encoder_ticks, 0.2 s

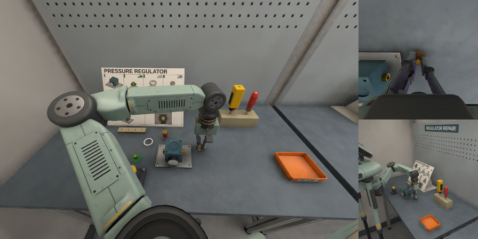R joints -29 108 79 127 69 88 101, 515 -225 37, 0 1 -100, -35 -94 0, 12. Torso joints 598. Base. Camera 235 -27 484, 70 -24 -67, -32 -95 0
1720,3274,2945,3489,2832,3053,3198,12,598,0,0,2048

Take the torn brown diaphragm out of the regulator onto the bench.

1719,3266,2959,3497,2848,3042,3194,8,598,0,0,2048
